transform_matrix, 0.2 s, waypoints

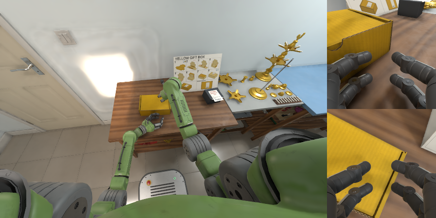R 633 -99 916, 50 5 -86, 37 -92 16, 28, tips 18 -22 147, 18 22 147, -18 22 147, -18 -22 147. L 513 -39 815, 58 -76 -27, -80 -61 0, 27, tips 18 21 147, 18 -22 146, -18 -21 147, -18 21 147. Base. Head -8 55. Camera 106 -9 1521, 57 -8 -82, -14 -99 0
right matrix: 0.782 0.367 0.504 0.633 0.398 -0.916 0.049 -0.099 0.480 0.162 -0.862 0.916; gripper: 0.028; thumb: 0.018 -0.022 0.147; index: 0.018 0.022 0.147; middle: -0.018 0.022 0.147; ring: -0.018 -0.022 0.147
left matrix: 0.165 -0.795 0.583 0.513 -0.217 -0.606 -0.765 -0.039 0.962 0.000 -0.273 0.815; gripper: 0.027; thumb: 0.018 0.021 0.147; index: 0.018 -0.022 0.146; middle: -0.018 -0.021 0.147; ring: -0.018 0.021 0.147
base: 0.000 0.000 0.000
head: -0.141 0.959

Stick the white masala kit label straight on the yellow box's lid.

right matrix: 0.663 0.453 0.596 0.623 0.569 -0.822 -0.008 -0.169 0.487 0.344 -0.803 0.926; index: 0.018 0.022 0.146; ring: -0.018 -0.022 0.146
left matrix: 0.166 -0.790 0.590 0.512 -0.218 -0.613 -0.760 -0.039 0.962 -0.003 -0.274 0.815; index: 0.018 -0.022 0.147; middle: -0.018 -0.022 0.147; ring: -0.018 0.020 0.147
head: -0.145 0.960
